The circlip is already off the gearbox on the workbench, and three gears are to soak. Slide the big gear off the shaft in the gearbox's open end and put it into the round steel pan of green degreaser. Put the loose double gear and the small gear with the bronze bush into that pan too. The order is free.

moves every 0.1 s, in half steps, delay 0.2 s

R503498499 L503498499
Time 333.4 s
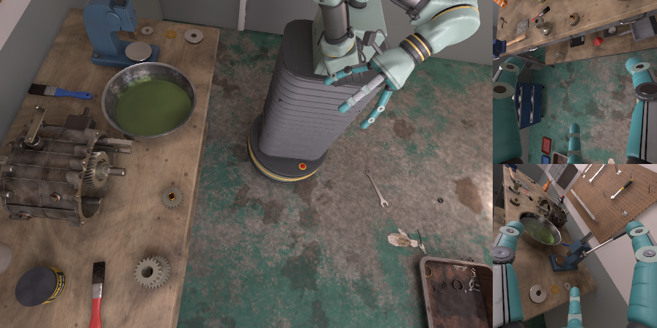C567 R506620497435507425425479563142t500418647i571541647m429541647e547677575 L574623342440573467466514593142t500582647i571459647m429459647e553579402

hold
L507502498501500498500
L511506497504498495500
L518512497507496492500e485510480
L525518495510494489500e480514470
L533524496512494483500e478516459
L541528497515492480500e476520452
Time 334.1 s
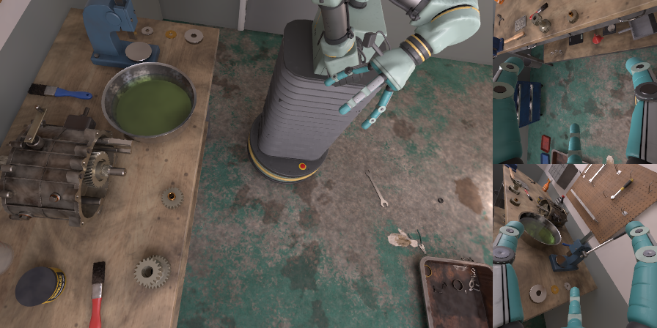C567 R506620497435507425425479563142t500418647i571541647m429541647e547677575 L575624342442575468466514593142t500582647i571459647m429459647e553579401

L548532501519490475500e473524443
L555532506522488471500e471530436
L562532510527486469500e469536427
L568530516530484466500e472542419
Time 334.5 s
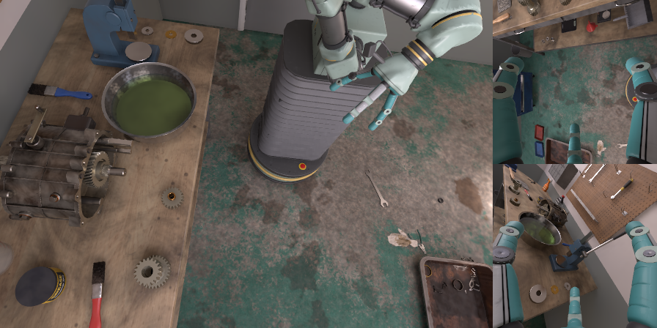C567 R506620497434507425425479563142t500418647i571541647m429541647e547677575 L580628341450582471463511592142t500582647i571459647m429459647e550582393

L573528522533482463500e473548411
L576522531538480462500e474556405
L577514540541478459500e479564398
L576506550545474460500e484572394
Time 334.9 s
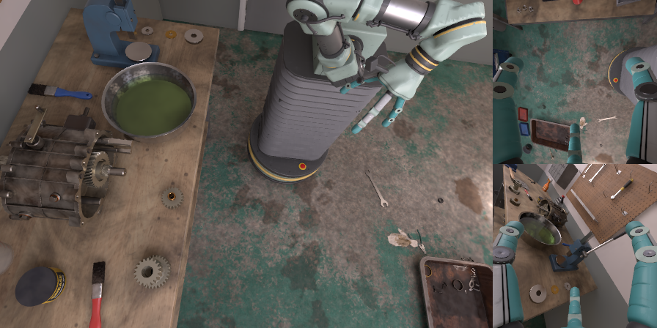C567 R506620497435507425425479563142t500418647i571541647m429541647e547677575 L592635344471594483456503590142t500582647i571459647m429459647e546588379

L569494560547472459500e491578392
L560482568551468460500e500584391
L550470573553464461500e509588389
L536458577557460462500e522592389
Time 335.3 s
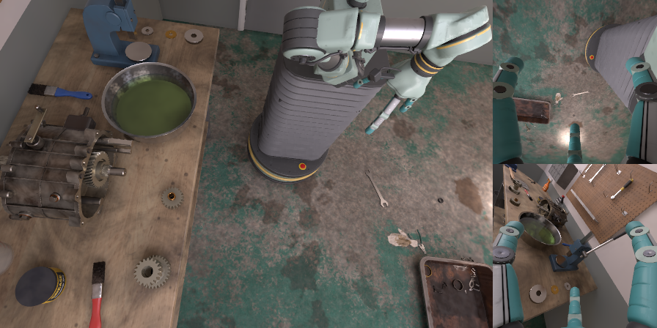C567 R506620497435507425425479563142t500418647i571541647m429541647e547677575 L605636353495600504443494582142t500582647i571459647m429459647e543598362

L518444580557456466500e536592392
L500432578558452471500e551590395
L480420573557448475500e569584399
L457410566559444481500e584576405
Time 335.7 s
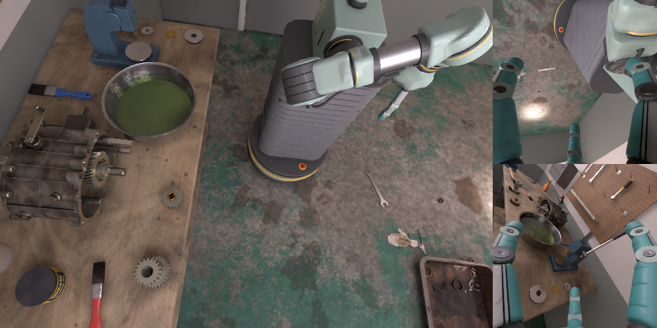C567 R506620497435507425425479563142t500418647i571541647m429541647e547677575 L612630366513592536425485564142t500582647i571459647m429459647e547613343

L432400551558444492500e593568415
L409394533556446502500e595556430
L384394514551450511500e585546446
L360396496547452518500e570538460
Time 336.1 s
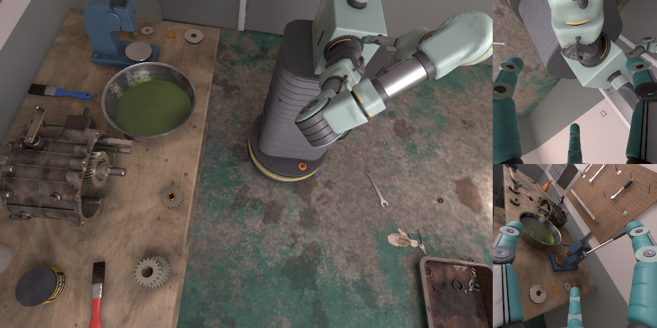C567 R506620496435507425425479563142t500418647i571541647m429541647e547677575 L608618377510577563409481537142t500582647i571459647m429459647e559625327

L332404478539454523500e552532471
L304418461529452528500e536524480
L278438444518448529500e523520487
L258466429504442527500e513516492
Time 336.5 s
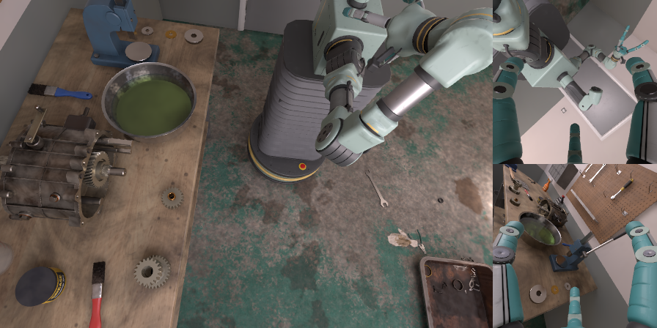C567 R506620496434507425425479563142t500418647i571541647m429541647e547677575 L583598380482553583405469499142t500582647i571459647m429459647e572632320

L246502414489438520500
L246536402477434513500
L260568391466432506500
L281594384458432499500
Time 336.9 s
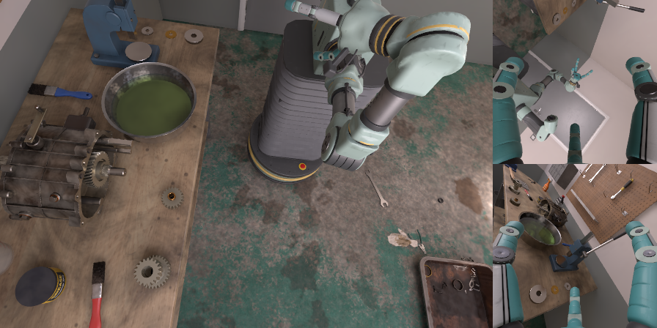C567 R506620496434507425425479563142t500418647i571541647m429541647e547677575 L543591369451543576415457469142t500582647i571459647m429459647e574635318

L309610382451434494500
L338616384446440491500e485516501
L366616390444446490500e485516501
L390610399444454490500e485516501
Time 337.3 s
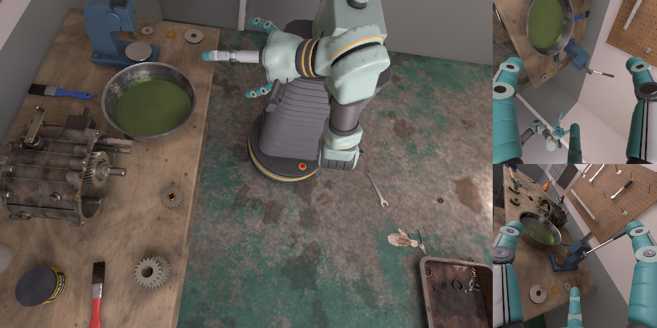C567 R505620496434507425425479563142t500418647i571541647m429541647e547677575 L504606349428556542431448450142t500582647i571459647m429459647e572638318

L411600407446460491500e482516503
L428590417448468491500
L443578429452474493500
L456566441456480494500
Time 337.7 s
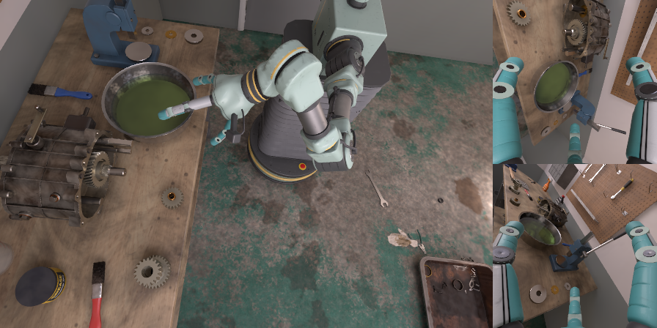C567 R506620496434507425425479563142t500418647i571541647m429541647e547677575 L483626329426567502441437449142t500582647i571459647m429459647e570640318

L466554451462484494500
L475542462466488495500
L480532470472490495500
L488522479480494498500
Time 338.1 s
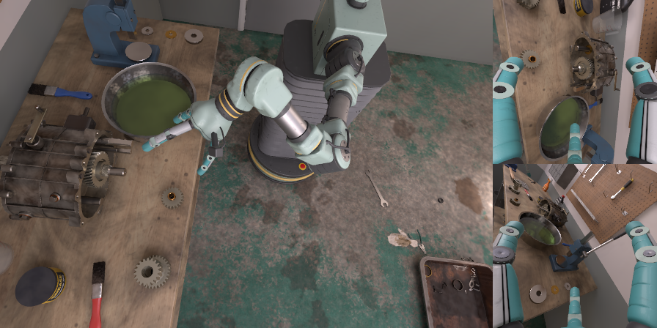C567 R506620496434507425425479563142t500418647i571541647m429541647e547677575 L474638317431567474444427460142t500582647i571459647m429459647e568643318

L494514487488496498500
hold
hold
hold
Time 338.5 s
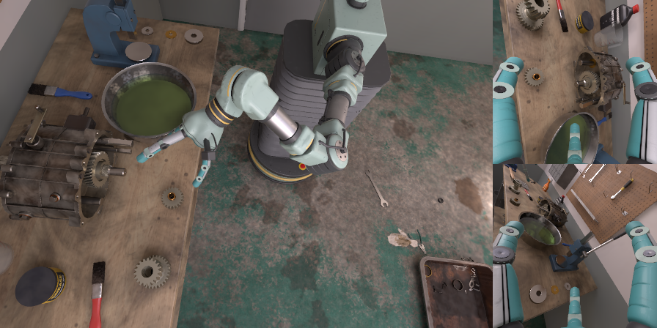C567 R506620496434507425425479563142t500418647i571541647m429541647e547677575 L471643312433565463444424467142t500582647i571459647m429459647e567645318

L501496503
hold
R503500503 L501498503
R503512503e499516497 L503510503e497510501
R504526501e499530497 L504524501e497524501
R502536501e499540497 L504534501e497536501
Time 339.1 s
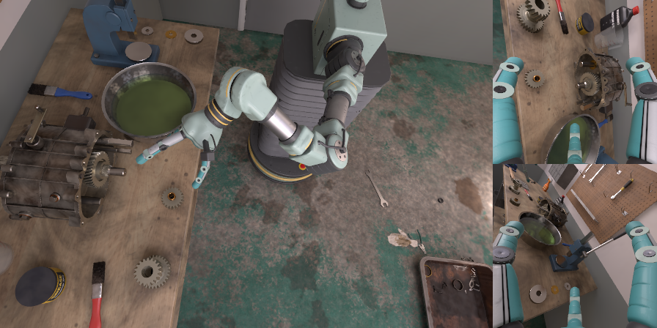C567 R506620496434507425425479563142t500418647i571541647m429541647e547677575 L471644311434565462444424467142t500582647i571459647m429459647e567645318

R502530501e498536499 L502530501e495534503
Re499522502
hold
L503496503
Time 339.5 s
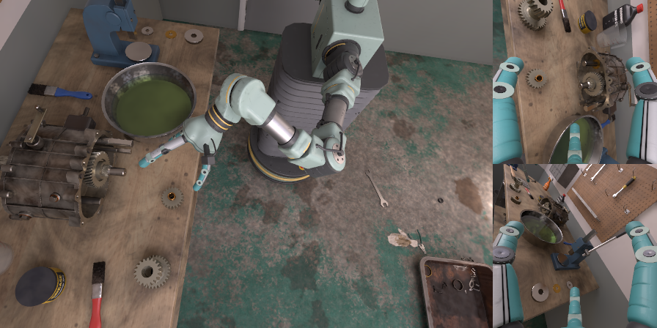C567 R505625496434507425425479563142t500418647i571541647m429541647e547682575 L471649311434565462444424467142t500582647i571459647m429459647e567650318

R503500503
hold
hold
L501518503501500498500t500498500i498501500m502501500
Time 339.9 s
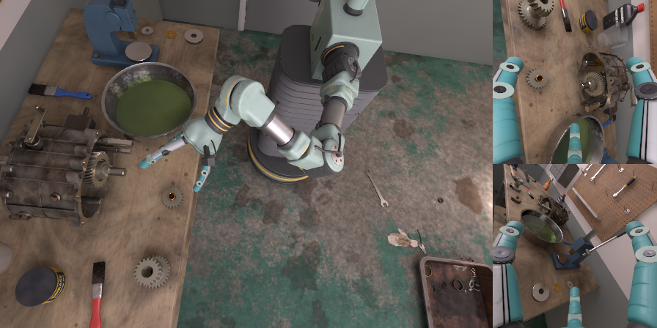C567 R506626496434507425425479563142t500418647i571541647m429541647e547682575 L471650311434565462444424467142t500582647i571459647m429459647e567651318

L502540501502500494500t500490500i491505500m509505500
L502572501506500489500t500488500i490506500m510506500
L502592501509500486500t500490500i490506500m510506500
L503606503509500484500t500493500i491505500m509505500
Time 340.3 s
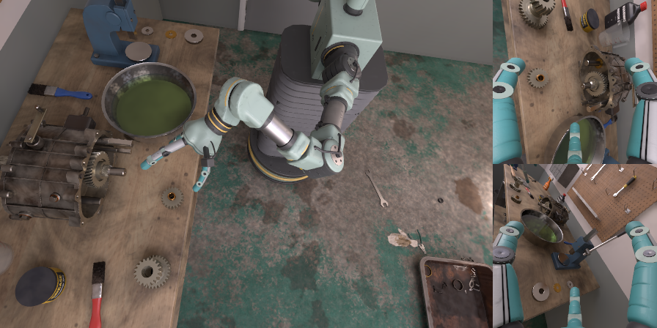C567 R505626496434507425425479563142t500418647i571541647m429541647e547683575 L471653311435566462443424467140t500578647i568461647m433461647e567652318

L502604501509500484500t500494500i490506500m510505500
L504586501507500485500t500495500i490506500m510505500
L504562501506500489500t500494500i491505500m509505500
L503534503t500493500i496502500m503502500
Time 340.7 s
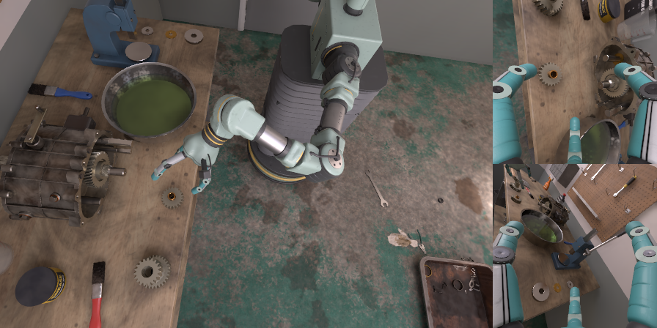C567 R505626496434507425425479563142t500418647i571541647m429541647e547683575 L471670311440573465437431464112t500566647i555468647m445468647e569656317

Lt500492500i497502500m503502500
L501502503t500501500i496502500m504503500
Lt500491500i482511498m518511498
Lt500497500i500500499m500501500
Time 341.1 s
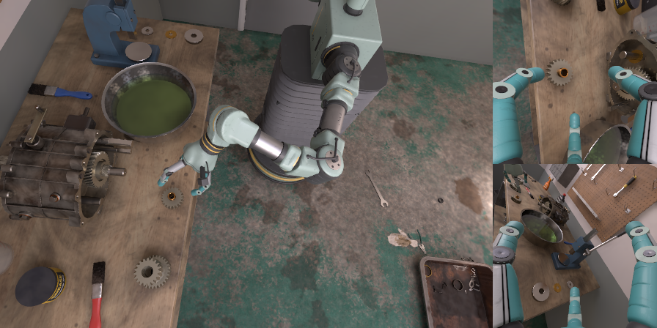C567 R505626496434507425425479563142t500418647i571541647m429541647e547683575 L471678311444576467434435462095t500558647i547473647m453472647e569658317

Li501499500m499500500
Lt500500499i509495500m492495500
hold
L505494504i503498500m497498500
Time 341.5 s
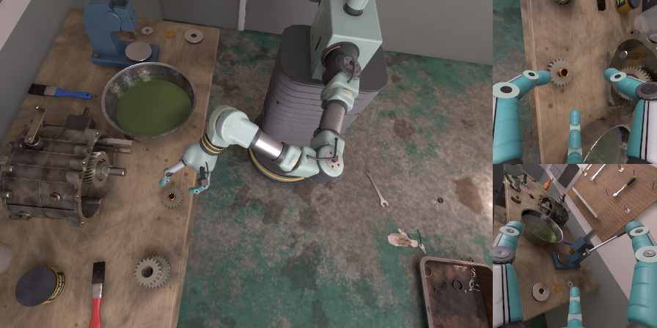C567 R505626496434507425425479563142t500418647i571541647m429541647e547683575 L471679311444576467434435462083t500553647i541476646m458476647e569658317

L505492504
hold
hold
hold
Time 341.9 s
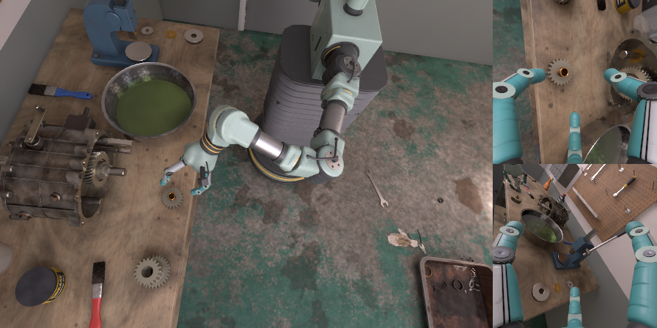C567 R505626496434507425425479563142t500418647i571541647m429541647e547683575 L472678311444576467434435462089t500553646i546474646m455474647e569658317

L495518496
L486542491
L474574483
L468594477
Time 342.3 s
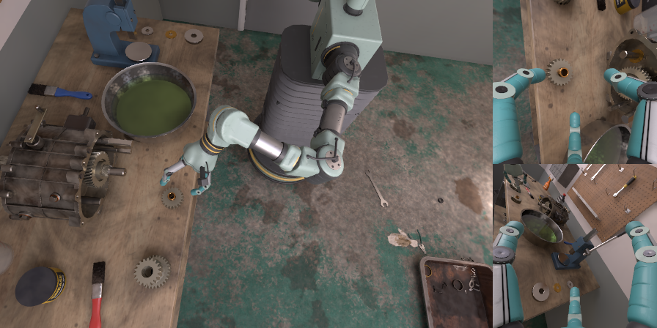C567 R506626496434507425425479563142t500418647i571541647m429541647e547683575 L471679311444576467434435462089t500553646i546473646m454474647e569658317

L466598476
L467588479
L473568485
L481552487
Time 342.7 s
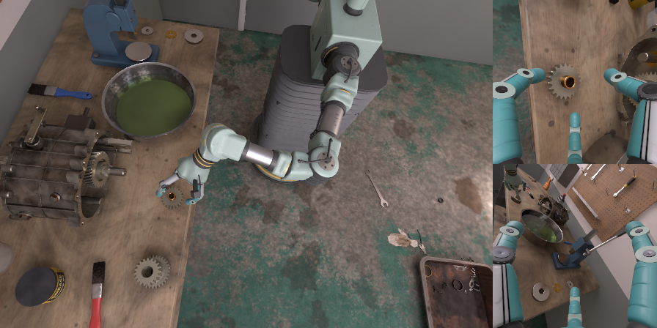C567 R505626496434507425425479563142t500418647i571541647m429541647e547683575 L465695307444576467434435462089t500553646i546473646m454474647e568661317

L490530492
hold
hold
hold
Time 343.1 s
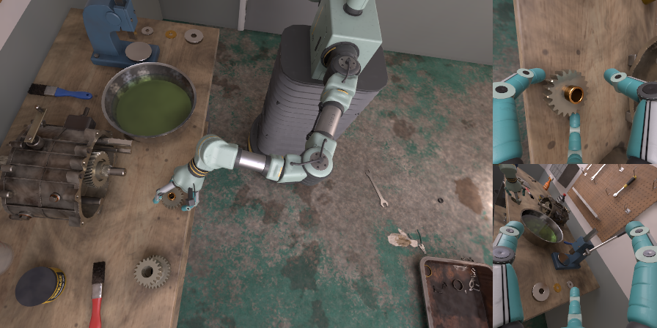C567 R505626496434507425425479563142t500418647i571541647m429541647e547683575 L462704305444576467434435462089t500553646i546473646m454474647e565664318

L501496503
hold
Lt500494500i496503500m504502500
hold
Li496503500m504502500
Lt500495500i496502500m504503500
Lt500495500i495502500m504503500
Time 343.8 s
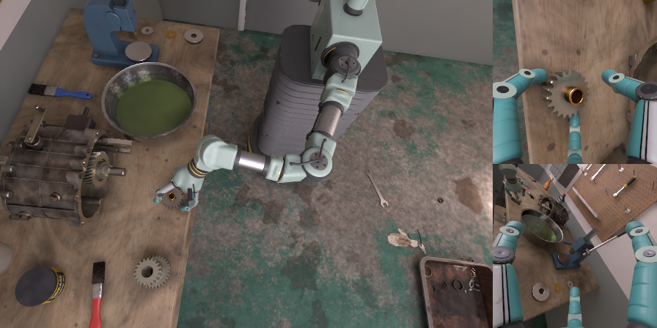C567 R505626496434507425425479563142t500418647i571541647m429541647e547683575 L462704305444576467434435462083t500548646i543475646m457475647e565664318

Lt500495500i496502500m504503500
Lt500496500i500499500m504502500
Lt500496500i501500500m501500500
Lt500496500m500499500
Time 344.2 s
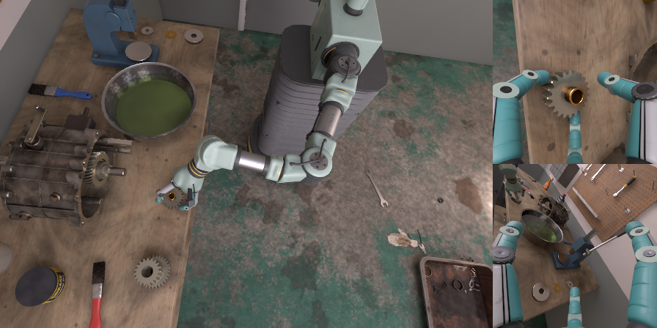C567 R506626496434507425425479563142t500418647i571541647m429541647e547683575 L462704305444576467434435462073t500542646i540477647m461478647e565664318

Lt500496500
Lt500496500
Lt500496500
Lt500496500
Lt500496500
Lt500496500
Lt500496500
Lt500496500
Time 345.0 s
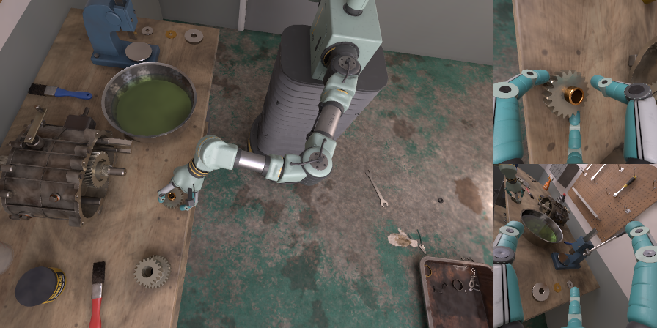C567 R505626496434507425425479563142t500418647i571541647m429541647e547683575 L462704305444576467434435462068t500532646i542477647m460477647e565664318

Lt500496500
Lt500496500
Lt500496501
Lt500496501
Lt500496500
Lt500494500
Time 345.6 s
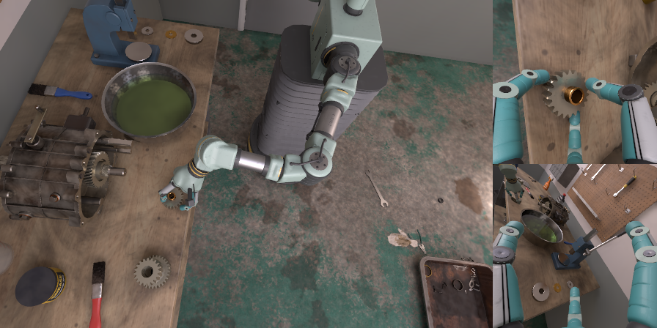C567 R505626496434507425425479563142t500418647i571541647m429541647e547683575 L462704305444576467434435462063t500526646i542477647m460477647e565664318

Lt500494500
Lt500495500
Lt500494500
Lt500495498i493504500m507504499
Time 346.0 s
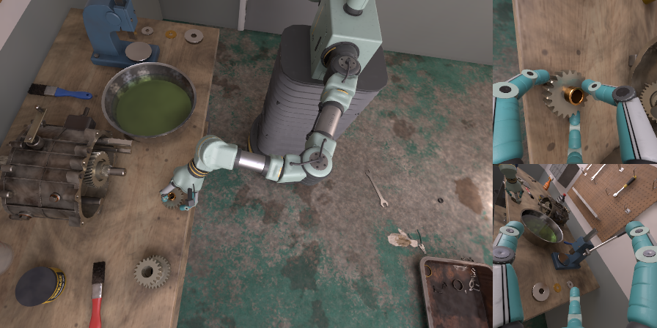C567 R505626496434507425425479563142t500418647i571541647m429541647e547683575 L462704305444576467434435462059t500520647i542477647m460477647e565664318

Lt500484491i477513494m523513493
Lt500475483i463520486m536521485
Lt500472481i460522482m540523481
Lt500474483m539521482
Lt500476484i460520482
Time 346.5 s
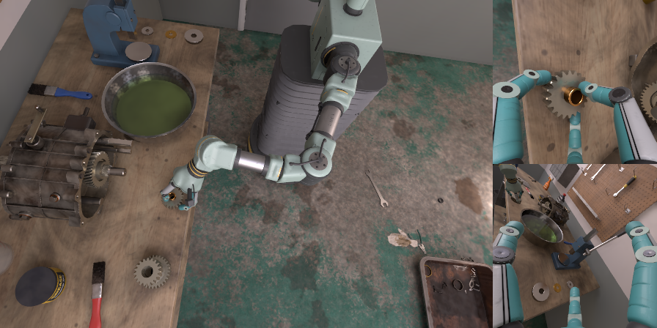C567 R505626496434507425425479563142t500418647i571541647m429541647e547683575 L461704305444576467434435462052t500515646i540478646m463479646e565664318

Lt500476485
hold
hold
L507472504
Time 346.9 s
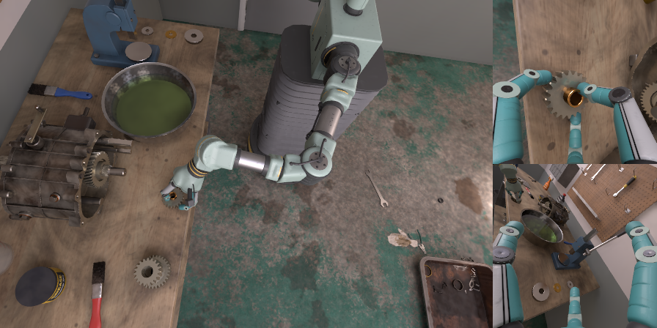C567 R505626496434507425425479563142t500418647i571541647m429541647e547683575 L462704305445577468434436462050t500512644i539479646m463480645e565664318

Re499500497 L508448509i459519483m539519482e500482500
L502420532498504506500
L491404560497508508500t500479486i459520482m540520481
L478404592497514508500
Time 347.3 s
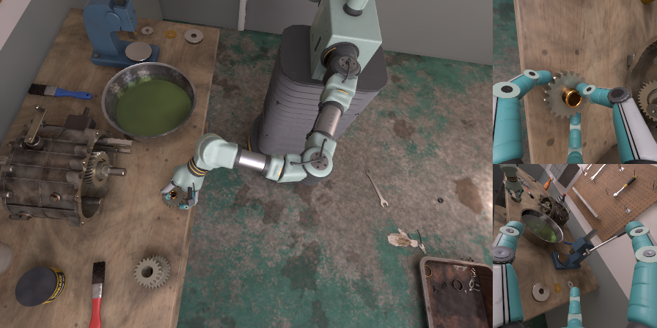C567 R505627496434507425425479563142t500418647i571541647m429541647e547683575 L462701305445577468434436462049t500511644i539479646m463479646e565663318

L468412610497516509500
L461420618495518509500
L458426621495518509500
L458426621495518509500t500480487i458519482m541520481
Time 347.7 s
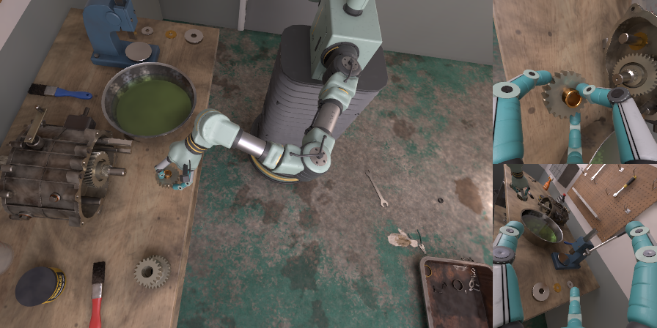C567 R506626496434507425425479563142t500418647i571541647m429541647e548683575 L458686320439573471434432468049t500511644i539479646m463479646e562659319

L458428621497518509500
L453434623497520508500e432468547
L449444624499520504500e424464557
L438464623501520498500
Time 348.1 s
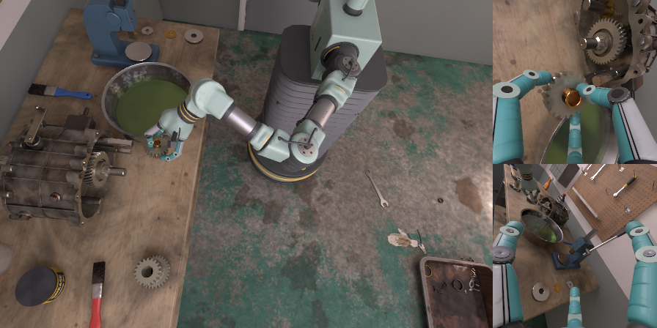C567 R505626496434507425425479563142t500418647i571541647m429541647e547683575 L450675340432570476435428476049t500510644i539478646m463479646e553656325

L431484620501518492500
L426508610502516486500
L425526600504514482500t500481488i458518481m542519480
L439530577504512482500
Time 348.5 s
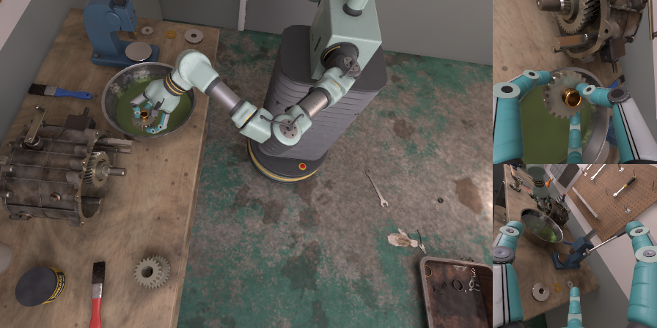C567 R505626496434507425425479563142t500418647i571541647m429541647e547683575 L439671360432571483431430484049t500510644i539478646m463479646e540651335

L456524557504508487500
L477510532503504492500m541518481
hold
R506496500
